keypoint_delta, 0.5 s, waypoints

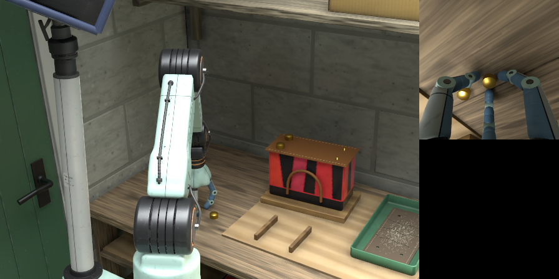R -83 976 1540, -1 100 0, 12 0 99, 37, tips 0 -27 147, 23 13 146, -23 13 146. Base. Camera 990, -2 44 90, 100 5 0

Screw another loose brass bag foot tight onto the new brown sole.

R500502499504499533496499472t500517495i482489493m518490494 B500500500
